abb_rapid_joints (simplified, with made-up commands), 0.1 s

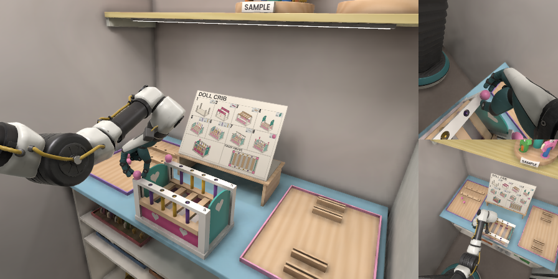R joints 44 17 58 51 -107 -89, 534 -279 180, -1 0 -100, -2 100 0, 30, tips 15 25 124, 24 70 126, 6 69 125, -10 40 66, -21 39 60. Torso joints 440. Base. Camera -99 -637 601, 90 19 -40, 22 -97 3
MoveAbsJ [44.4,17.1,58.4,50.8,-107.1,-89.4], v10, fine, tool0;
g_MoveTo 29.5;
Set_thumb [15.2,24.9,124.0];
Set_index [24.3,69.6,125.5];
Set_middle [6.1,69.3,125.1];
Set_ring [-9.9,40.2,65.8];
Set_little [-21.1,39.1,59.7];
Set_torso [440.3];
Set_base [0.0,0.0,0.0];

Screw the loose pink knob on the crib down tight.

MoveAbsJ [44.2,17.1,58.8,50.8,-106.9,-89.5], v20, fine, tool0;
g_MoveTo 29.3;
Set_thumb [14.8,24.2,124.0];
Set_index [23.7,68.6,125.5];
Set_middle [6.1,68.7,126.0];
Set_little [-21.4,39.3,59.3];
Set_base [-0.1,0.0,0.0];
